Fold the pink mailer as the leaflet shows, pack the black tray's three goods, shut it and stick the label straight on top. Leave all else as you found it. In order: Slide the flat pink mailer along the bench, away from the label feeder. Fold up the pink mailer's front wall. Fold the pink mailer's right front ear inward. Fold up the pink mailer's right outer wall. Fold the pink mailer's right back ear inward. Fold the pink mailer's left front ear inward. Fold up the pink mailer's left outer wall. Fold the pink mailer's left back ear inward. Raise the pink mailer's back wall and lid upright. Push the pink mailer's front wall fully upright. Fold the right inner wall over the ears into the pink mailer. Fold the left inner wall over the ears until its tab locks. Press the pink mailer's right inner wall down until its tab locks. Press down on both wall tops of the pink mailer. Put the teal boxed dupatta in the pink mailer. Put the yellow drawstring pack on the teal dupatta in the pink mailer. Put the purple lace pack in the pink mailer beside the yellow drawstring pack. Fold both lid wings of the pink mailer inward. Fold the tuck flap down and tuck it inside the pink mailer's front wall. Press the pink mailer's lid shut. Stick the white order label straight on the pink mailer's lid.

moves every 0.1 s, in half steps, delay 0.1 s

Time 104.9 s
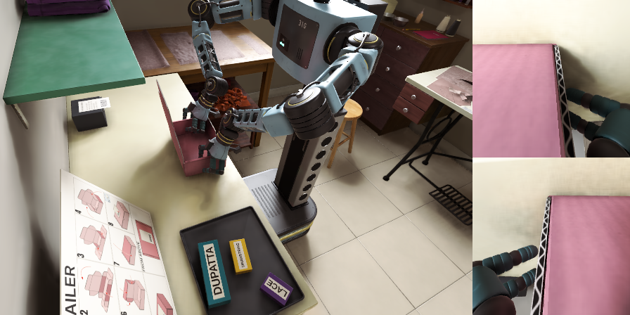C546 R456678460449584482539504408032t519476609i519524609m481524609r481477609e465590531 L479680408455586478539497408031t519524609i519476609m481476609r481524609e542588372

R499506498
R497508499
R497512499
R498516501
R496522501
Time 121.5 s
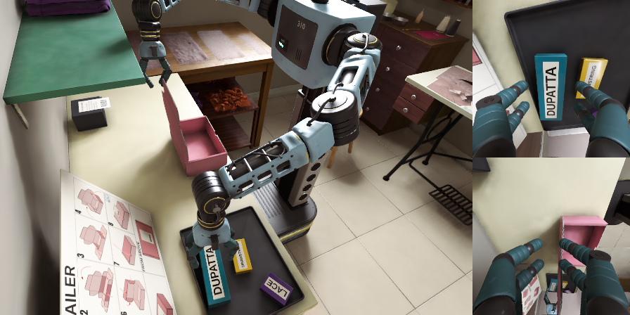C546 R433624457505596474591507541023t519480631i519519631m481520631r481480631e465563540 L492664324503599490596500527070t519543631i519458631m481457632r481543631e554583364

R502498503 L502496506
hold
R499498503
hold
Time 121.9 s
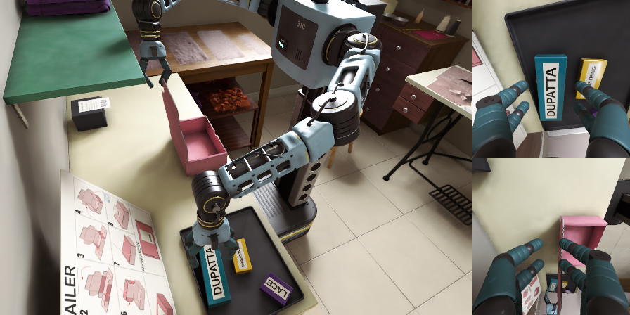C546 R433624457505596474591507541023t519480631i519519631m481520631r481480631e465563540 L492664324503599490596500526070t519543631i519458631m481457632r481543631e554583364

R501498502
hold
L502500503t500497500i500502500m500503500r500497500
L504520502503500501500t500493499i500511499m500511499r500489499
L504542502t500497500i500502500m500503500r500497500
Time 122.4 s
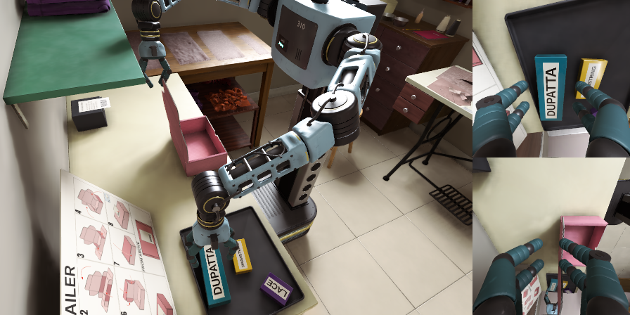C546 R433624457505596474591507541023t519480631i519519631m481520631r481480631e465563540 L492664324503599490596500526069t519543631i519458631m481457632r481543631e554583364

L504560502506500501500t500490499i500516498m500515498r500484498
L505564504504500502500t500502500i500497500m500497500r500503500
L504544502
L507524503t500505500i500493500r500508500
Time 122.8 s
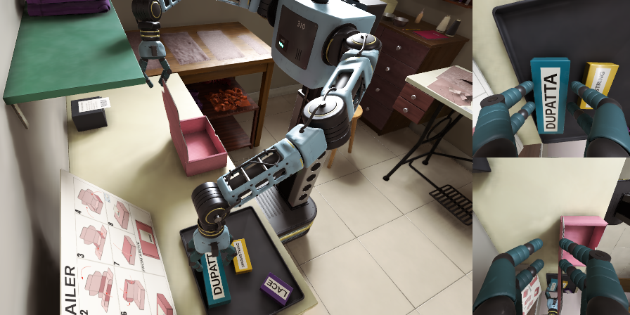C546 R433624457505596474591507541023t519480631i519519631m481520631r481480631e465563540 L492673324502600493596500526053t519535631i519466631m481467631r481533631e551589366

Li500496500r500504500
Li500498500
hold
hold
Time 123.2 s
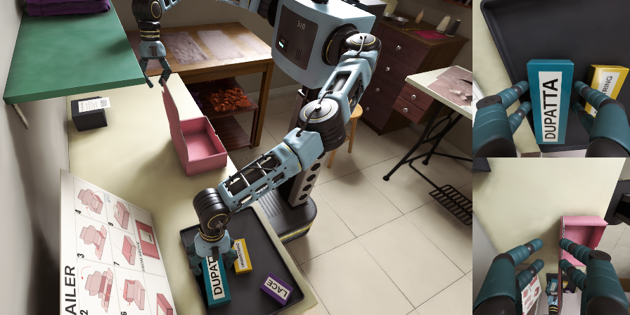C546 R433624457505596474591507541023t519480631i519519631m481520631r481480631e465563540 L493676324502600493596500526064t519540631i519460631m481460631r481540631e550591367

hold
Lt500488500i500512500m500512500r500488500
Lt500496500i500505500m500505500r500495500
Lt500496500i500504500r500496500
Lt500499500i500501500m500501500r500499500
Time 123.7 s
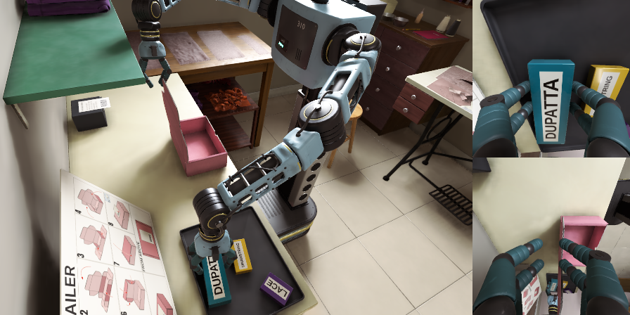C546 R433624457505596474591507541023t519480631i519519631m481520631r481480631e465563540 L492676324502600493596500526054t519535631i519465631m481465631r481535631e550591367

Lt500494499i500508499m500508499r500492499
Lt500491499i500514498m500514498r500486498
Lt500489498i500517497m500517497r500484497
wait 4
L502476503
L501450504e508468487
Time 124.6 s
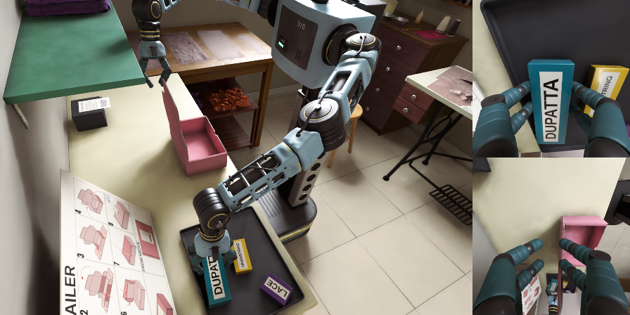C546 R433624457505596474591507541023t519480631i519519631m481520631r481480631e465563540 L493676324502600493596500526049t519532631i519467631m481467631r481532631e551591367

L501414512e525444476
L504394527500498500500e536434471
L507408563502496499500e547436473
L509440601502494499500
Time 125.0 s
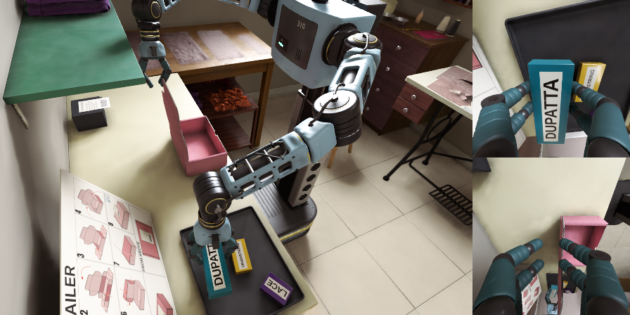C546 R433624457505596474591507541023t519480631i519519631m481520631r481480631e465563540 L492662326502600493596500527049t519532631i519467631m481467631r481532631e555582363

L509468630502494499500
L508480640502494499500
L508484642502494499500
L508488642502494499500
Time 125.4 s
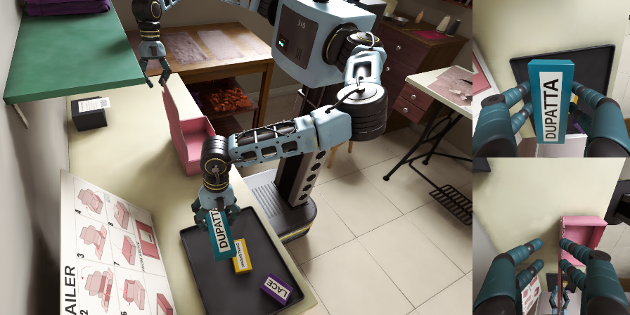C546 R433624457505596474591507541023t519480631i519519631m481520631r481480631e465563540 L493656347502600493595500530049t519532631i519467631m481467631r481532631e563575360

Re499504496 L506488644e492488503
L504488643503494501500e480490506
L494490643503494501500e457488515
L482492641502494499500
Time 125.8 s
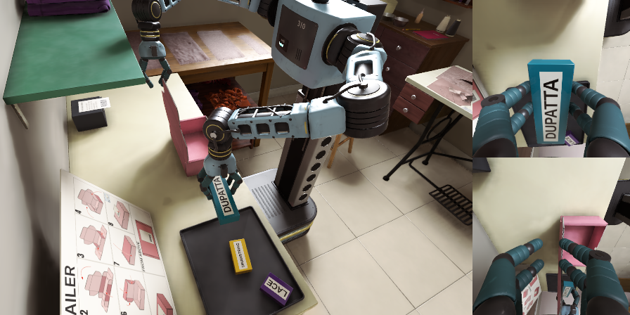C546 R433624457505596474591507541023t519480631i519519631m481520631r481480631e465563540 L494654371502600493594500534049t519532631i519467631m481467631r481532631e564573360

L466496637502494499500
L456498634500494500500
L448500633
L447500631501496502500e405510560
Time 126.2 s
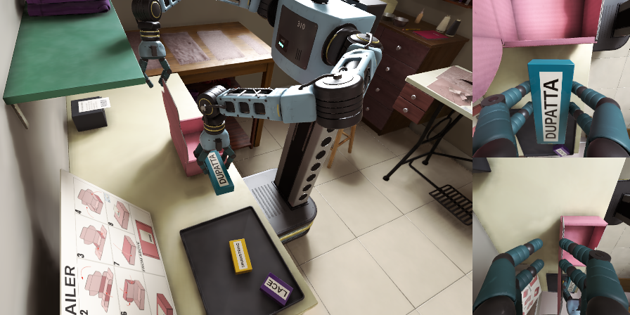C546 R433624457505596474591507541023t519480631i519519631m481520631r481480631e465563540 L488654394503600493593500537049t519532631i519467631m481467631r481532631e552572364

L446500629501494502500e408508571
L446500629503494501500e411508578
L446502629
L446500629501498502500
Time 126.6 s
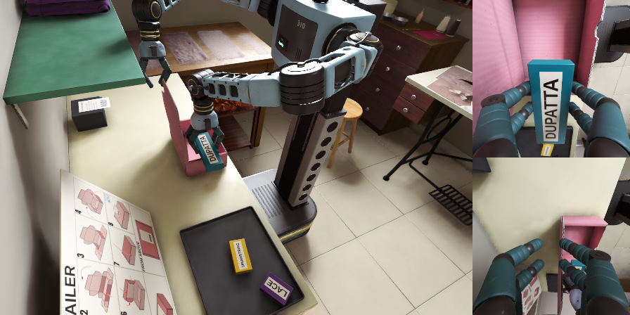C546 R433624457505596474591507541023t519480631i519519631m481520631r481480631e465563540 L478654416503600493592500540049t519532631i519467631m481467631r481532631e536574376

L446500629
L450500622
L464498585e460512573
L483498543e479504541
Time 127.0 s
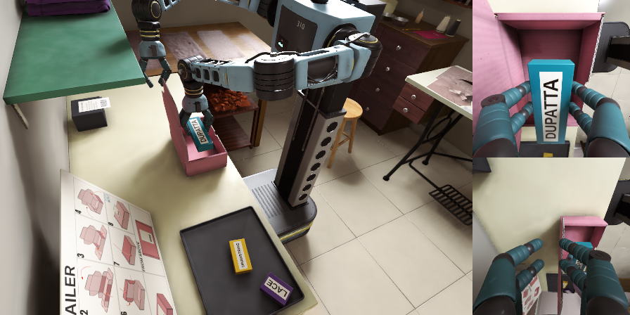C546 R432624457505596473591507541023t519480631i519519631m481520631r481480631e465563540 L468655438504600493591499541049t519532631i519467631m481467631r481532631e523577392

hold
L502498499
L503500498
hold
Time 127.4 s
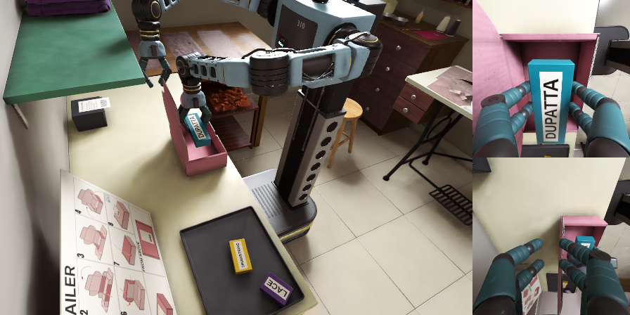C546 R433624457505596473591507541023t519480631i519519631m481520631r481480631e465563540 L467655441503600494591500541049t519532631i519467631m481467631r481532631e521577397

hold
L503498498
hold
L502498496
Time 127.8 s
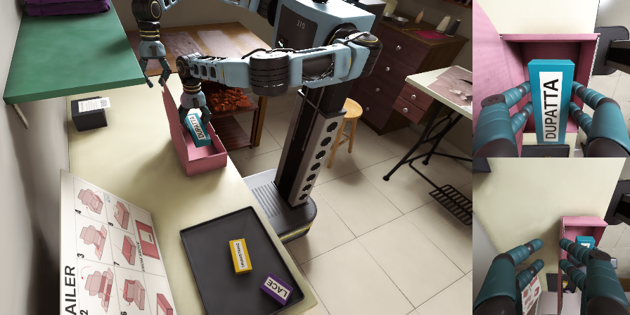C546 R432624457505596473591507541023t519480631i519519631m481520631r481480631e465563540 L467655441503600494591500540049t519532631i519467631m481467631r481532631e521578397

hold
hold
hold
L504538499
L504576499
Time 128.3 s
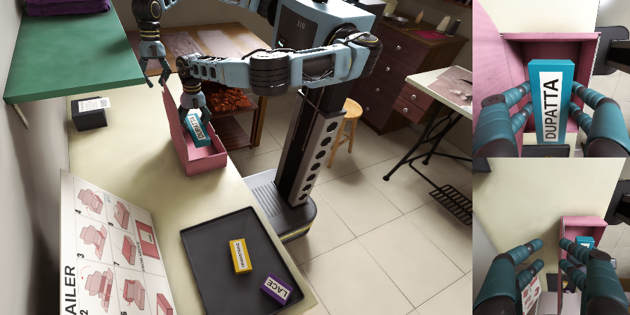C546 R432624457505596473591507541023t519480631i519519631m481520631r481480631e465563540 L467655441503600494591500540049t519532631i519467631m481467631r481532631e521578397

L504606499
L503606498e496558529
L503582498
L504554499
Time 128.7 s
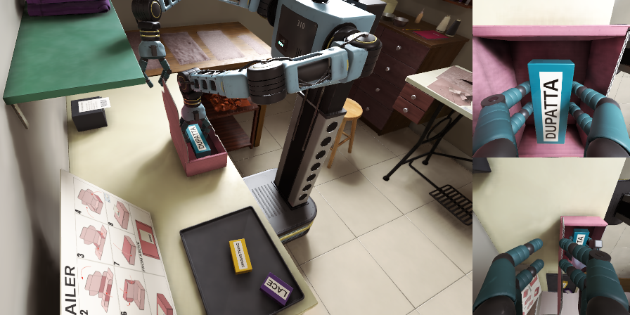C546 R432624457505596473591507541023t519480631i519519631m481520631r481480631e465563540 L467670441503600494591499541049t519532631i519467631m481467631r481532631e521586400

hold
L503508501
hold
hold
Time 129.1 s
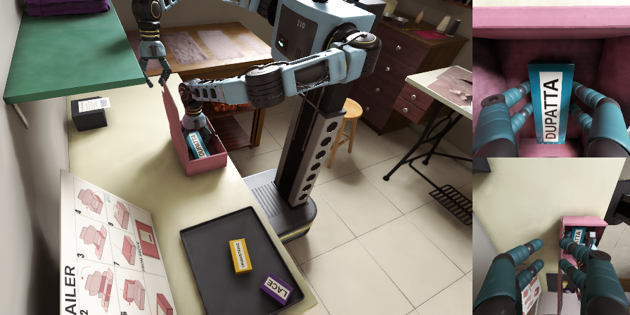C546 R433624457505596473591507541023t519480631i519519631m481520631r481480631e465563540 L467677441503600493591500540049t519532631i519467631m481467631r481532631e521589402

hold
Lt500495500i500508499m500508499r500493499
Lt500499500i500499500m500499500r500499500
Lt500502500i500498500m500498500r500502500
Lt500504500i500496500m500496500r500504500
Lt500506500i500495500m500495500r500506500
Lt500505500
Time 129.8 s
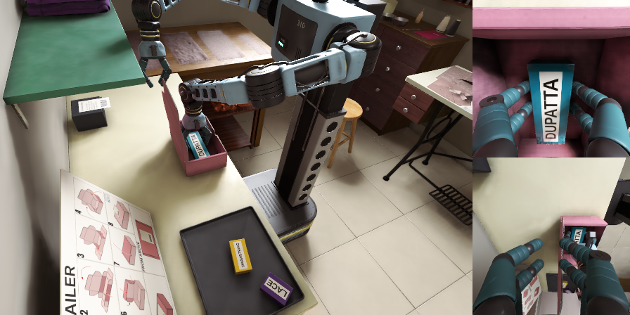C546 R433624457505596473591507541023t519480631i519519631m481520631r481480631e465563540 L467677441503600493591500540055t519535631i519464631m481464631r481535631e521589402

Lt500503500i500498500m500497500r500503500
Lm500499500
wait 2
L503454498t500499500i500501500m500501500r500499500
L504410495
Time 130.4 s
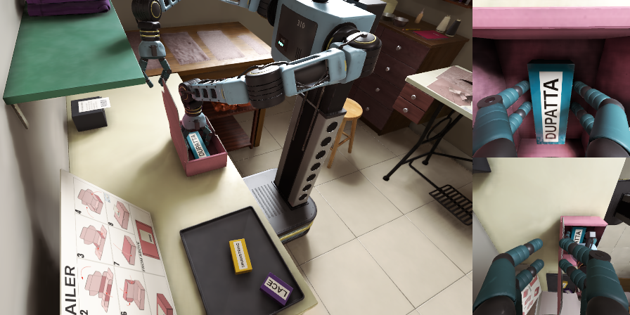C546 R433624457505596473591507541023t519480631i519519631m481520631r481480631e465563540 L467677441503600494591500540062t519539631i519461631m481461631r481539631e521590402

L509378484e508432456
L518382466e515432448
L532412434e533444429
L545444406502502499500e547462417
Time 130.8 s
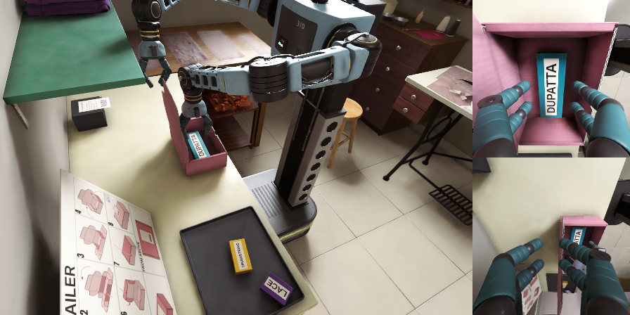C546 R433624457505596473591507541023t519480631i519519631m481520631r481480631e465563540 L468660439502600494591501540061t519538631i519461631m481461631r481538631e522580395

L555476385502504499500e562478407
L558492376502506499500e575486407
Re501498497 L559500374502506499500e579490417
L559502374502506499500e583494423
